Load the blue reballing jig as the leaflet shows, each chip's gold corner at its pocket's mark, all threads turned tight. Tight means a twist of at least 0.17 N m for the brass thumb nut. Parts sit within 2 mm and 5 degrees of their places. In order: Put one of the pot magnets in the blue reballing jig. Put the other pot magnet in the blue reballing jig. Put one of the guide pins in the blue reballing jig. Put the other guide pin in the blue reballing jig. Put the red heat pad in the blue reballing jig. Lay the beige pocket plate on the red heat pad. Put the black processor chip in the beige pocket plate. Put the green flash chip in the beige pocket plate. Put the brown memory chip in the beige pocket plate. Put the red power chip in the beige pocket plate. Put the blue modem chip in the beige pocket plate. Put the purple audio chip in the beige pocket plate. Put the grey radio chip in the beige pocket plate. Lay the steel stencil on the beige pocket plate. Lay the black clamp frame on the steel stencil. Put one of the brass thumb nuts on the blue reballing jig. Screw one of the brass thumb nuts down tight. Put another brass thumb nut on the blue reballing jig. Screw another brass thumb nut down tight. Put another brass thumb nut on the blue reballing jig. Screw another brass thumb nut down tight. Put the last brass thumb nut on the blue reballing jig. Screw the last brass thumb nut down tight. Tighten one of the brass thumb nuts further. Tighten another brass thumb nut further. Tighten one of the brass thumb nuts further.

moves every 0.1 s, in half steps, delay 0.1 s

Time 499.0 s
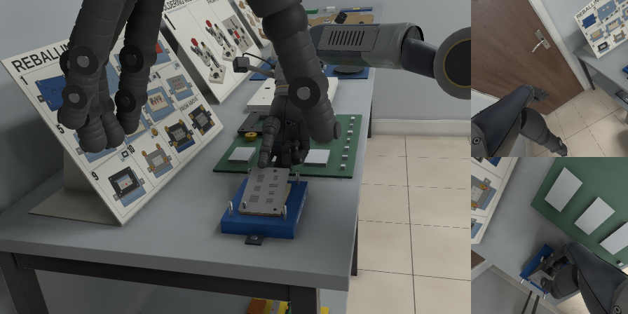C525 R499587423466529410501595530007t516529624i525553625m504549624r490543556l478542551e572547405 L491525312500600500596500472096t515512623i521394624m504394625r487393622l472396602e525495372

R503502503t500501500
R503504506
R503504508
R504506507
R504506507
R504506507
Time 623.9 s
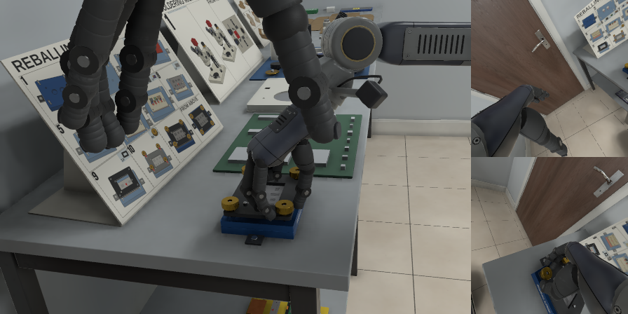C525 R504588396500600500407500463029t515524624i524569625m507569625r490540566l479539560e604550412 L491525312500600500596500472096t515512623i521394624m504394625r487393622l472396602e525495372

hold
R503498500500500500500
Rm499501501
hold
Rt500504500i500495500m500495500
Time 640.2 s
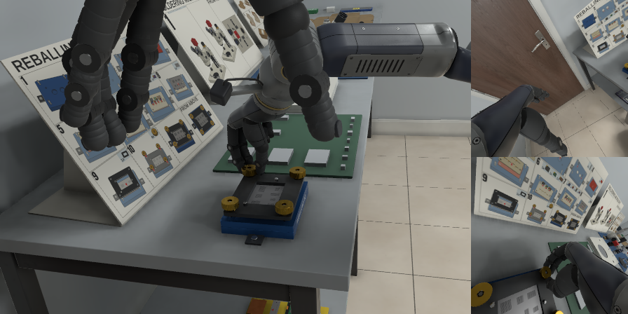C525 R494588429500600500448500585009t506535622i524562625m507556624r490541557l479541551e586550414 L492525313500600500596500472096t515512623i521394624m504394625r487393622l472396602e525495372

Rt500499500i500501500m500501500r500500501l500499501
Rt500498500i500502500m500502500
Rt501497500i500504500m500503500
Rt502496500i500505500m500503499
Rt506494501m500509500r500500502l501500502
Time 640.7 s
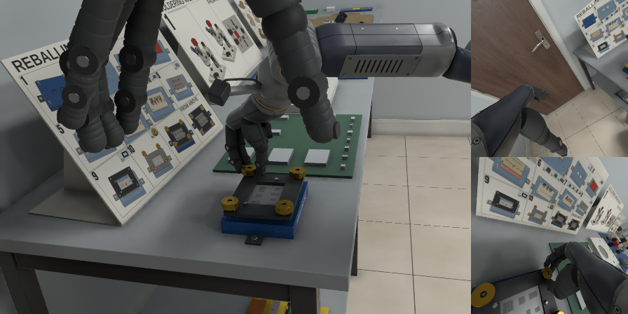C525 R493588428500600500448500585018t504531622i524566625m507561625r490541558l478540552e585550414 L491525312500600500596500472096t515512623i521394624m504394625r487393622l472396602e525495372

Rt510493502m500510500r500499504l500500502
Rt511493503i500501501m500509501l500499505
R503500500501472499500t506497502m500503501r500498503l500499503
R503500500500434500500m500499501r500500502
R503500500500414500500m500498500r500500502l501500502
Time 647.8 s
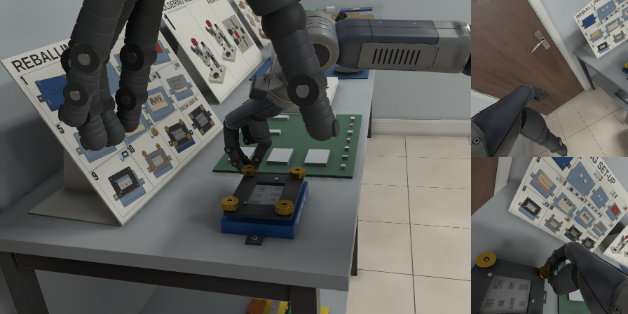C525 R493588430499600500418499557000t507544620i520558624m506551623r491540558l479540553e594551413 L491525313500600500596500472096t515512623i521394624m504394625r487393622l472396602e525495372

Rt509502500i501497498m500503499r499500503l500500503
Rt507483504i500509500m499514501r500500504l500499504
Rt507479505i501512501m498515502r500500507l500499506
Rt509476505i500512501r500501504
R498498490500500500500t511483503i499506501r500501503l500500503
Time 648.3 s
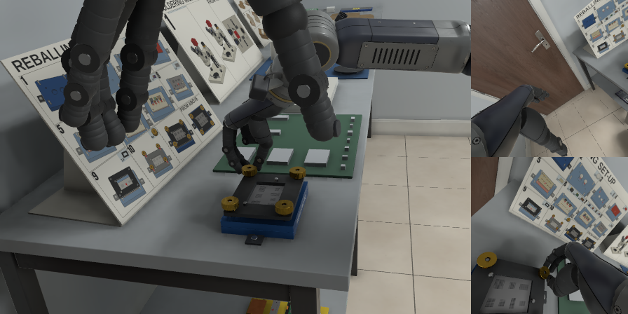C525 R493588429499600500417499556023t510529623i525567625m506566625r490540564l479539558e593551413 L492525312500600500596500472096t515512623i521394624m504394625r487393622l472396602e525495372

Rt505494501i499501500r500500501
R501500501500498500500t502499500r500500501
R503502500500470500500t500503500
R501502499500436497500t499504500i500499500
R503502500501418499500t498504500
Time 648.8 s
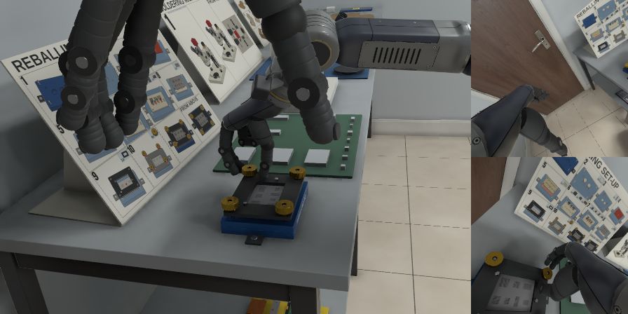C525 R493588428500600500410500543034t518521625i524570625m507569625r490540566l478539560e594551413 L491525312500600500596500472096t515512623i521394624m504394625r487393622l472396602e525495372

R501502501500414500500t497503500
R500502500499414501500t497502499
R500500500499416501500t496501499
R500500500500442503500
R500500500500474503500
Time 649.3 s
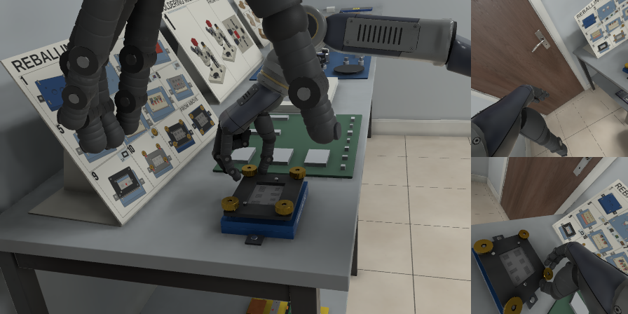C525 R493588428500600500405501468029t515525624i524569625m507569625r490540566l478539560e588550415 L491525312500600500596500472096t515512623i521394624m504394625r487393622l472396602e525495372

Rt500500501
hold
hold
Rt501500500
Rt501506500i500495500m500495500
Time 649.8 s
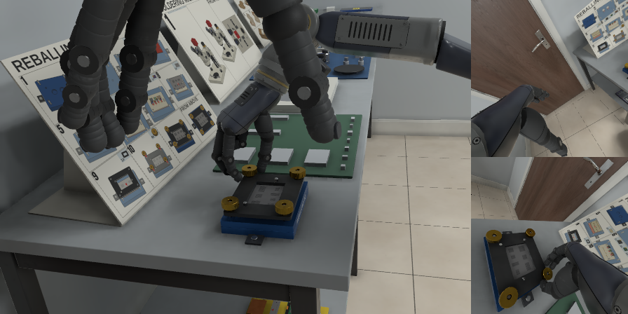C525 R493588428500600500407500463029t515525625i524569625m507569625r490540566l478539560e587550415 L491525312500600500596500472096t515512623i521394624m504394625r487393622l472396602e525495372

R501498499500502500500
Rt500506500i500495500m500495500
Rt500500499i500500499m500495500
R501500499500502500500m500495500
R501500499500504500500m500495500
R501498499500510500500m500494500
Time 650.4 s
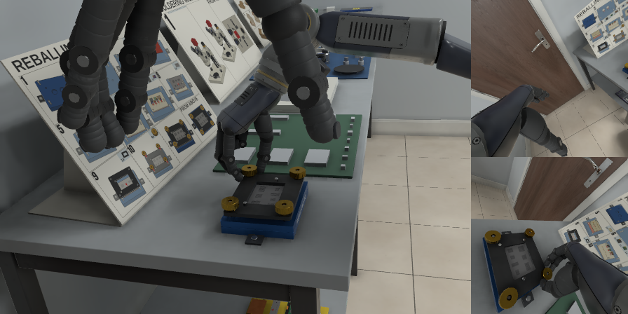C525 R493588428500600500406500465023t515526624i524567625m507561626r490540566l479539560e588550415 L491525312500600500596500472096t515512623i521394624m504394625r487393622l472396602e525495372

R503498500500522500500t501511498i499496500m499495498r500500499l500500499
R503500500500540500500t502522494i499491498m499492495r500500497l501500497
R503500500500564500500t504527491i499489497m499489493
R503498500500580500500t506528490i499490497m499487493r500500497
R503498497500586500500t509529488i498489496m499485492r500500497l501501497
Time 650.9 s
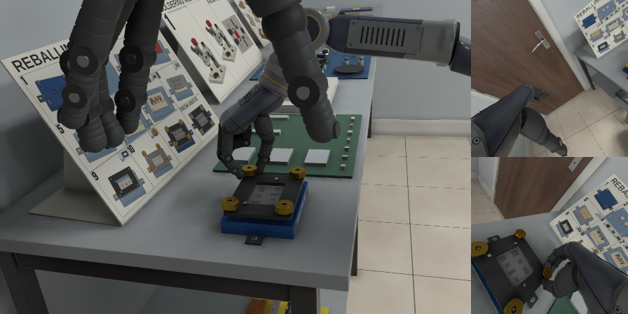C525 R493588428501600500400501502014t510532623i524563624m506559624r490540563l479539557e594551413 L491525313500600500596500472096t515512623i521394624m504394625r487393622l472396602e525495372

R503496497501588501500t513532485i497485494m499482490
R501496496500562503500t515534483i497483493m500481490r500500497
R497494492500526503500i497479491m500495498r500500497l500500498
Rt512532483i497480493m499490496l500500498
Rt512532483i497479492r500501497l500500498
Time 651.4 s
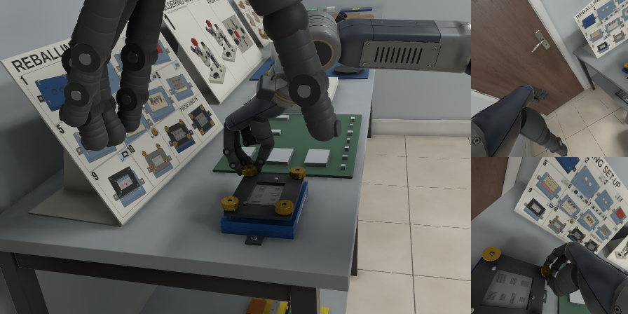C525 R494589429500600500415500552000t507542620i524563624m505547620r490540559l479540554e594551413 L492525313500600500596500472096t515512623i521394624m504394625r487393622l472396602e525495372

Rm499489494
Rt512525488i497483494m499493496r500501500
Rt510506498i498494498m500505500r500499504l500500503
Rt508486504i500504501m501516503r500499507l500499506
Rt507480505i500507501m500517503l500499506
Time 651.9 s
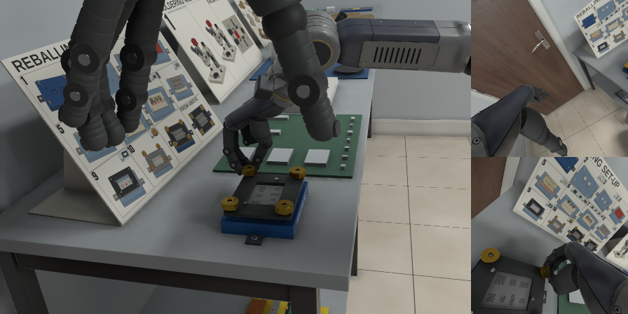C525 R494588430500600500415500552000t506544620i524562625m507551623r491541558l479540553e594551413 L491525313500600500596500472096t515512623i521394624m504394625r487393622l472396602e525495372

Rt509479504i500507500m501518502r499500504
Rt511485502i500505500m499510501l500500502
Rt508490501i500501500m499503500r500500502
Rt506494500l500500501
R503500500500474500500t503498500
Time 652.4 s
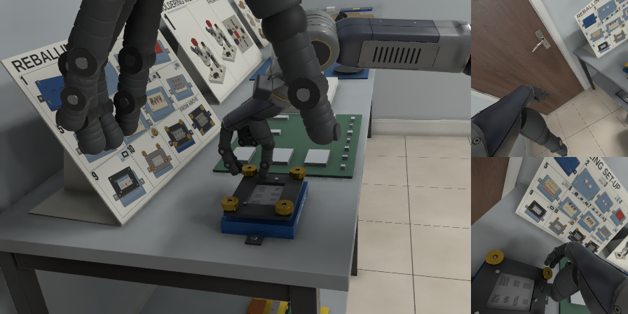C525 R493588428500600500414500552036t518519625i524570625m507571625r490540565l479539559e594551413 L491525312500600500596500472096t515512623i521394624m504394625r487393622l472396602e525495372

R501500499500440500500t501500500m500499500
R501500499500420500500t498502500
R500500497500414500500t497503500
R499500499500414500500t496504500
R499500499499428501500t496504500
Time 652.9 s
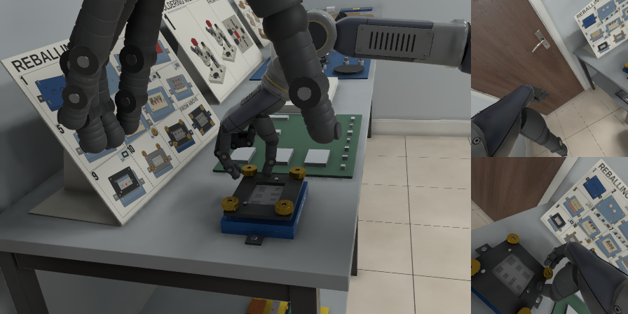C525 R493588427501600500400501493034t519520624i524569625m507569625r490540566l479539560e591551414 L491525312500600500596500472096t515512623i521394624m504394625r487393622l472396602e525495372

R500500500499460501500t496504500
Rt496503500
Rt497503500
hold
Rt500501500
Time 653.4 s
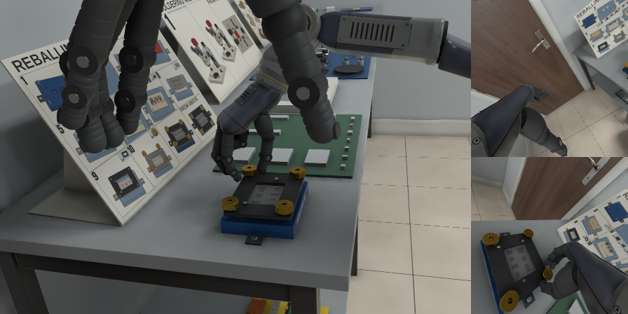C525 R493588427500600500405500468029t514525624i524569625m507569625r490540566l479539560e588550415 L491525312500600500596500472096t515512623i521394624m504394625r487393622l472396602e525495372

Rt501499500
hold
R503496500
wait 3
Rt500505500i500495500m500495500
hold
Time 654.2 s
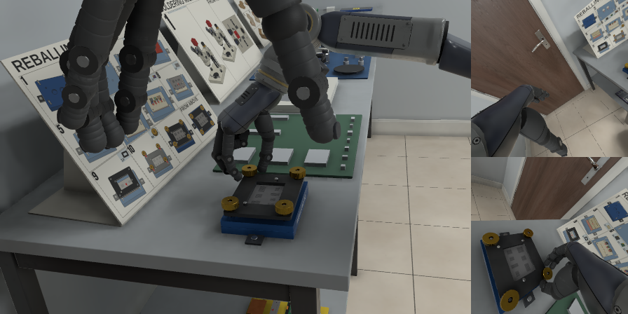C525 R493588428500600500405500468028t515525624i524568626m507569625r490540566l479539560e588550415 L491525312500600500596500472096t515512623i521394624m504394625r487393622l472396602e525495372

Rt500505500i500494500m500495500
R501500499500502500500t501500500i500499500m500495500
R501500499500504500500m500495500
R501500499500508500500i500500499m500495500
R501498499501518501500m500495500
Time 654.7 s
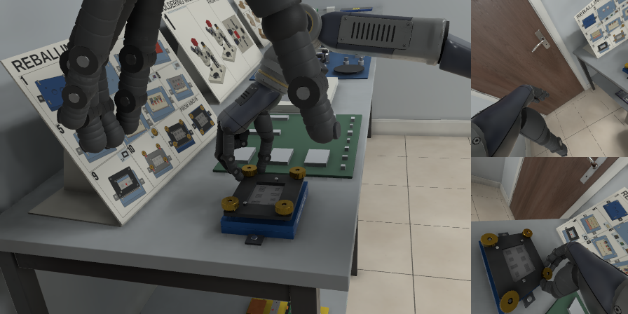C525 R493588428500600500404500472022t515526625i524566626m507561626r490540566l479539560e589550414 L491525312500600500596500472096t515512623i521394624m504394625r487393622l472396602e525495372

R501498499501534501500t501514496i499492498m499495497r500500499l500500499
R503500500500558500500t503524493i498487497m499491495r500500497l501500497
R503500500500576500500t505533487i498483495m499486492
R503498497500584500500t508534485i498484493m499484491r500500497
R503498497500588500500t510536483i497481492m499483491r500500497l501501497
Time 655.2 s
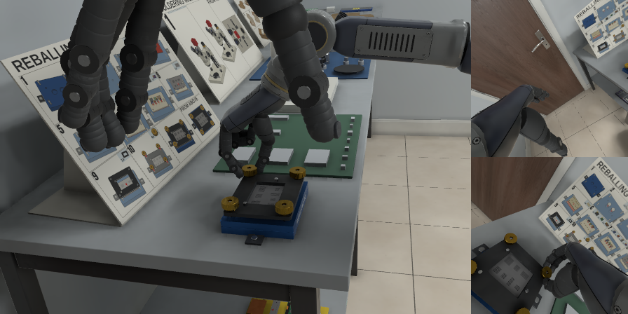C525 R493588429501600500404501527012t510533623i525561625m506557624r490540563l479539557e594551413 L492525312500600500596500472096t515512623i521394624m504394625r487393622l472396602e525495372

R501498499501572501500t511537482i496479491m499483491
R500496497501538501500t512536482r500500497
Rt514535482m499486492r500500497l500500498
Rt515536481i492475489m502494498l500500498
Rt516536481i491473488m502495499r499501498l500500498
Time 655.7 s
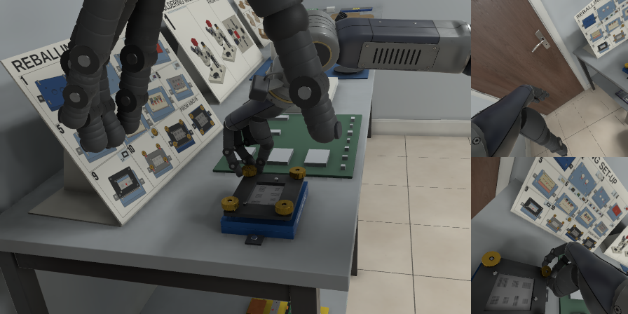C525 R494588429500600500418500557002t508538621i528562625m505547619r491540559l479540553e593551413 L492525312500600500596500472096t515512623i521394624m504394625r487393622l472396602e525495372

Rt509521492i494484494m500497499r500500499
Rt501502499i501497499m500500499r500500501l500500501
Rt499498500i501500499m499501499
Rt500497499i501502499m499503499
Rt500497500i500503500m499504500
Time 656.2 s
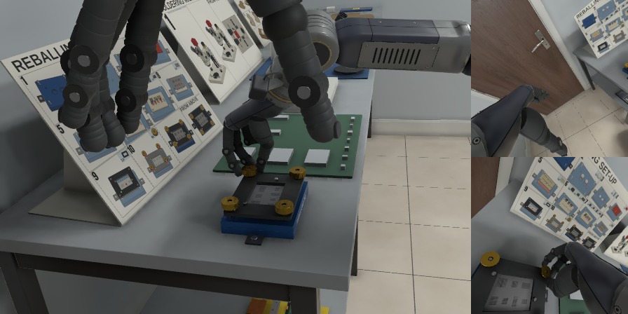C525 R494588429500600500418500557006t507534622i528564625m504547619r491540559l479540553e593551413 L491525312500600500596500472096t515512623i521394624m504394625r487393622l472396602e525495372

Rt502493500i500507500m498513502r500500502l500500502
Rt506491502i497506500m499520505l500500503
Rt506493502i497503500m501523506l500500503
Rt505496502i496500500m502514504r500500502l500500503
Rt503499501m503503502
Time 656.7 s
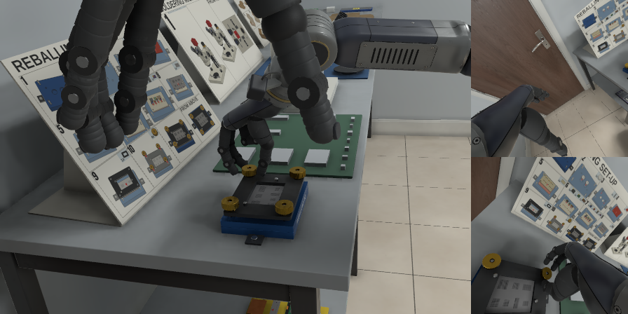C525 R493588428500600500418500557030t513525624i525569625m504571625r491540561l478540557e593551413 L491525312500600500596500472096t515512623i521394624m504394625r487393622l472396602e525495372

R503500500500484500500r500500502l500500502
R501500499500450500500t501500500r500500502
R501500499500424500500
R501500499499414501500r500500502l500500501
R500500497499412501500
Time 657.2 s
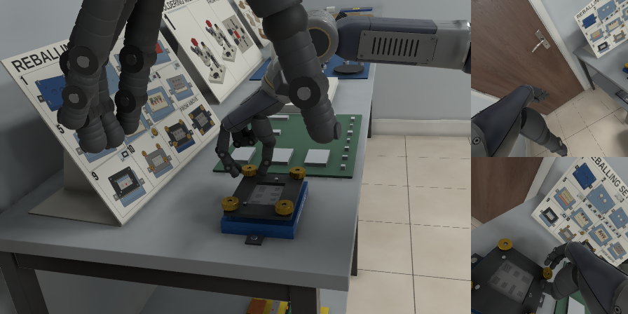C525 R493588428501600500401501511029t515525624i524569625m506569625r491540564l478540559e594551413 L491525312500600500596500472096t515512623i521394624m504394625r487393622l472396602e525495372

R500500497500412500500t500499501r499500502l501499501
R500498500499430501500
R500498500499464501500
hold
hold
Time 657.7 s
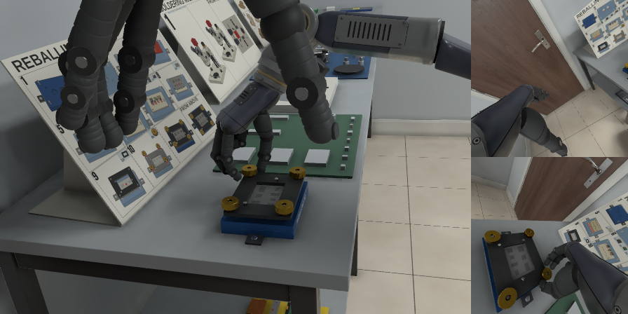C525 R492588428500600500407500463030t515524625i524569625m506569625r490540566l479539560e587550415 L491525312500600500596500472096t515512623i521394624m504394625r487393622l472396602e525495372

hold
hold
Rt500507500i500497501m500495500
hold
Rt500507499i500496500m500495500
